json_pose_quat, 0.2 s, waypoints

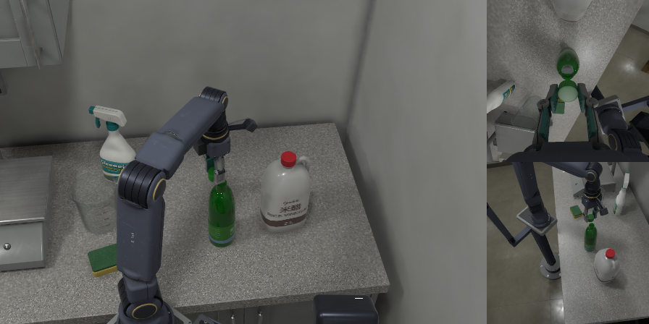R 444 67 275, 0 0 -100, -41 -91 0, 34. Camera -325 -579 1372, 55 41 -73, 61 -79 2
{"arm": {"position": [0.444, 0.067, 0.275], "rotation": [0.000, 0.978, -0.210, 0.003], "gripper": 0.034}}

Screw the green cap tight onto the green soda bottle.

{"arm": {"position": [0.443, 0.067, 0.275], "gripper": 0.000}}
